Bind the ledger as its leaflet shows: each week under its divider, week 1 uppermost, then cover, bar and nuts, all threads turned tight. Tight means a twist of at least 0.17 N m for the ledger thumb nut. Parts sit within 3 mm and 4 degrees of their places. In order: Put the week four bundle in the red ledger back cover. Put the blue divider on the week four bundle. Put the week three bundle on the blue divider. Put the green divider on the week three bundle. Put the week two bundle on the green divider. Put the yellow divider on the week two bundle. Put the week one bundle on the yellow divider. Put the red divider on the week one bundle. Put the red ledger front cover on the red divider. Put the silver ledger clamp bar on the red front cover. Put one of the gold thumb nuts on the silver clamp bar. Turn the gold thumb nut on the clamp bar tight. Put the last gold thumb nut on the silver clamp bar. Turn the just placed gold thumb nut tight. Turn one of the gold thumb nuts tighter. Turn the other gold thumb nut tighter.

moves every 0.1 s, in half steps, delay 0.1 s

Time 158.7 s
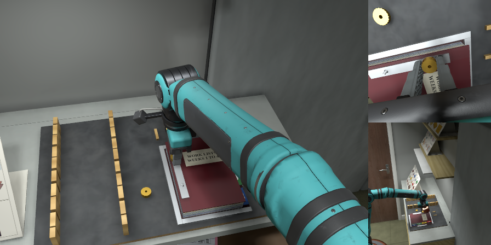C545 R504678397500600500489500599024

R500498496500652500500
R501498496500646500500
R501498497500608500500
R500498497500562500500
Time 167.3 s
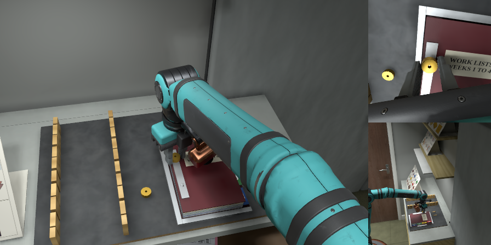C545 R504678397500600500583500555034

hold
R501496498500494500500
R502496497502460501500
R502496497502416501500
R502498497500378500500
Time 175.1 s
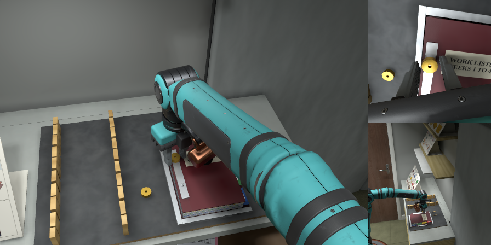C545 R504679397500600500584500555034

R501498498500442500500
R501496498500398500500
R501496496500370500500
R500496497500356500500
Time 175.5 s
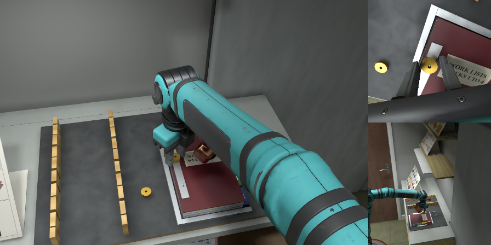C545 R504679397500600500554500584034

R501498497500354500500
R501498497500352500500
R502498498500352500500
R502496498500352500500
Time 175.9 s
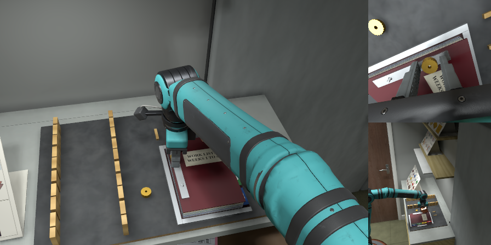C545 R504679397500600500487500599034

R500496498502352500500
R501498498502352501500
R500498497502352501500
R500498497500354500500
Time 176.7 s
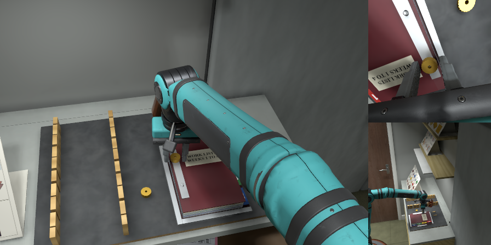C545 R504679397500600500401500483034

R501498498500352500500
R501498498500352500500
R500496497500352500500
R500496497500352500500
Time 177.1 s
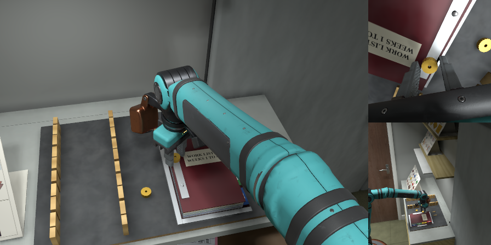C545 R504679397500600500444501417034

R501496497500352500500
R499498498498352501500
R500498498498352500500
R500498498500354500500
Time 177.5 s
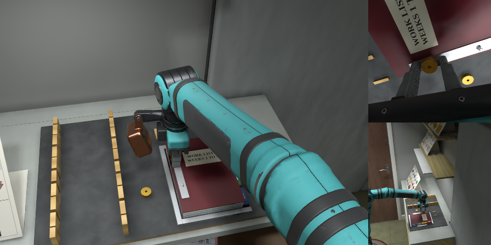C545 R504679397500600500521500402034

R501496496500354500500
R502496497500352500500
R500496497500360500500
R500498497500396500500
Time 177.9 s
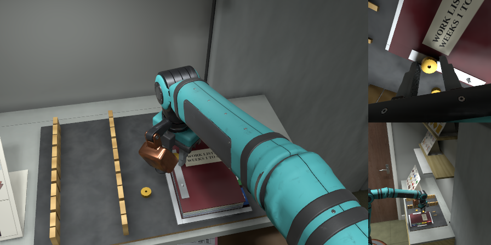C545 R504678397500600500585500447034

hold
hold
hold
hold
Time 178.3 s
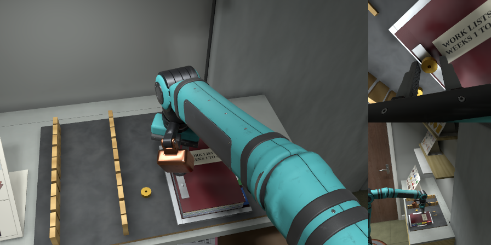C545 R504679397500600500598500480034

hold
R500496498500500500482
hold
hold
hold
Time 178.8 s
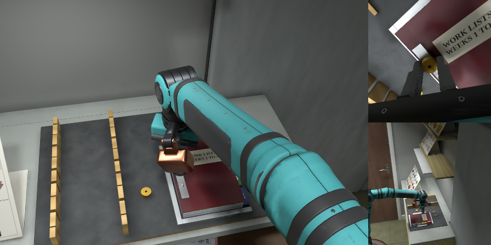C545 R504679397500600500598500480024

R500496498500524500500
R500496498500566500500
R500496498500608500500
R500496500500634500500
R502496499500644500500
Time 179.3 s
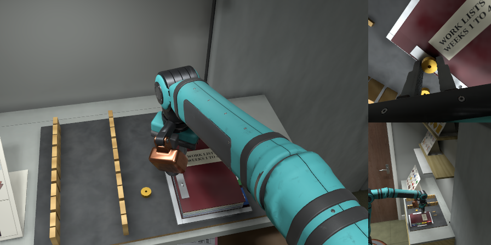C545 R504679397500600500585500447024

R502496499500646500500
R501496498500648500500
R501496498500648500500
R501496498500648500500
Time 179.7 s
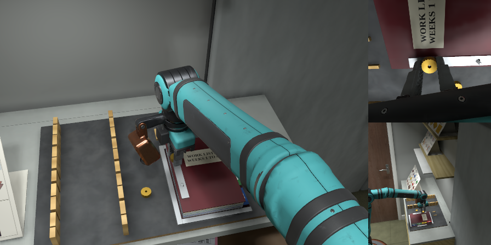C545 R504679397500600500531500405024

R502496498500648500500
R502496498500648500500
R501496498500648500500
R503496496500648500500
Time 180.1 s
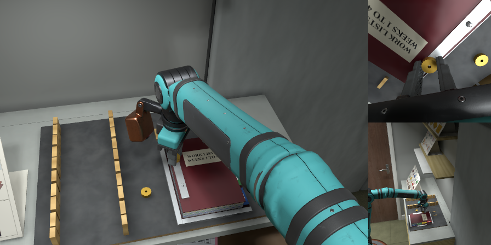C545 R504679397500600500453500412024

R503496497500648500500
R503496497500648500500
R502496496500648500500
R501496496500646500500
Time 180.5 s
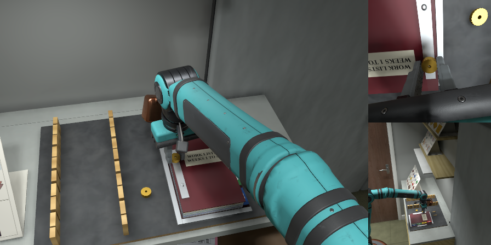C545 R504679397500600500401500483024

R502496496500646500500
R501496496500648500500
R501496496500648500500
R501496497500648500500
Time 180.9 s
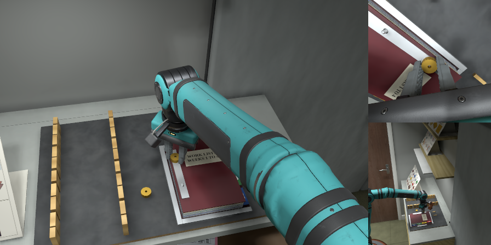C545 R504679397500600500414500550024

R502496496500648500500
R501496496500648500500
R500496496500648500500
R499496496500648500500
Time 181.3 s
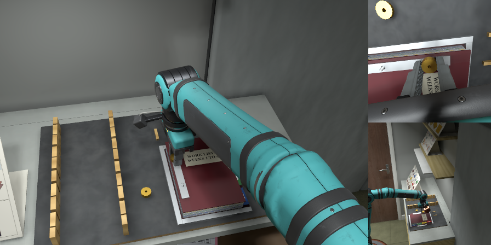C545 R504679397500600500477500597024

R500496496500648500500
R499496496500648500500
R499496498500634500500
R501496497500594500500
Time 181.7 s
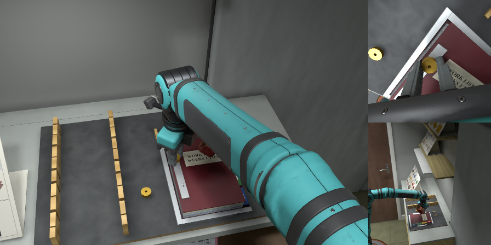C545 R504679397500600500554500584024

hold
R500496497
hold
hold
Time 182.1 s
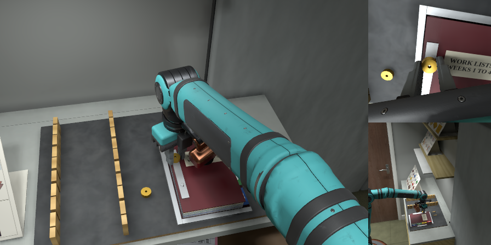C545 R504679397500600500583500556024

R499496497500500500510
hold
hold
R501498498500470500500
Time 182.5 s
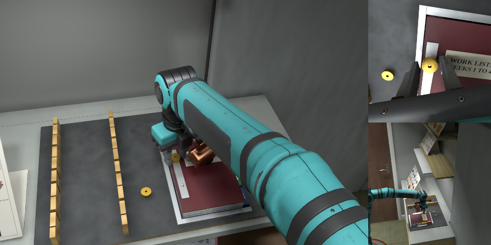C545 R504679396500600500583500556034

R501498498500426500500
R501498498502388501500
R501498498502366501500
R500498497502358499500
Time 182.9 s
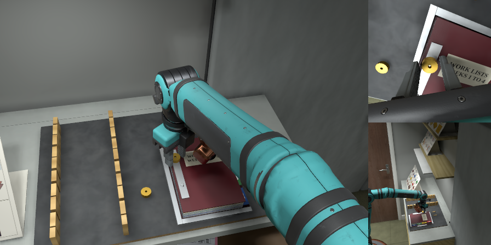C545 R504679397500600500564500577034

R501496497502356499500
R501496497502356499500
R502496498500356500500
R502498498500356500500
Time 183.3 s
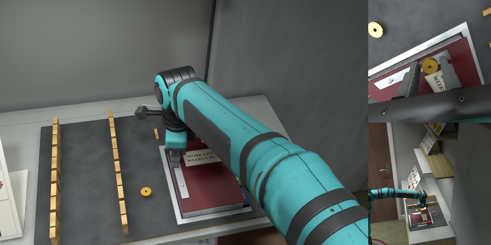C545 R504679397500600500492500600034

R501498498500356500500
R501498498500356500500
R500496497502358501500
R500496497501388502500
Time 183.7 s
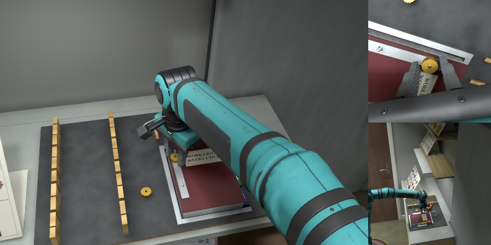C545 R504679397500600500424500565034

R499496498501430502500
hold
hold
R502498498
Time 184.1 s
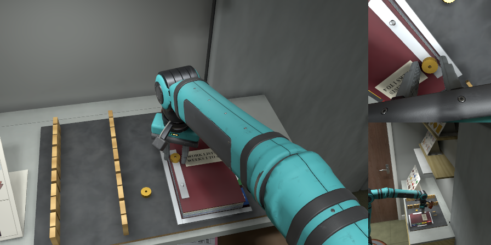C545 R504679397500600500402500521034

hold
R502498498500500500482
hold
hold
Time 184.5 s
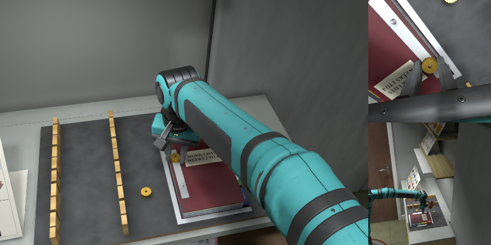C545 R504679397500600500402500520024

hold
R500498498500514500500
R500498498500552500500
R502498498500594500490
R501498498500626500500
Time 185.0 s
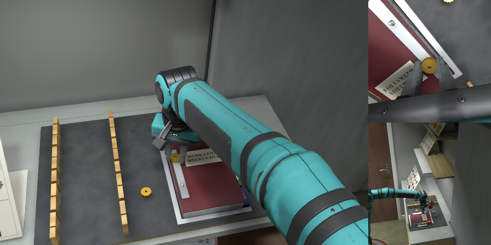C545 R504679397500600500404500526024

R501498497500638500500
R501498497500642500500
R500498497500644500500
R499498497500644500500
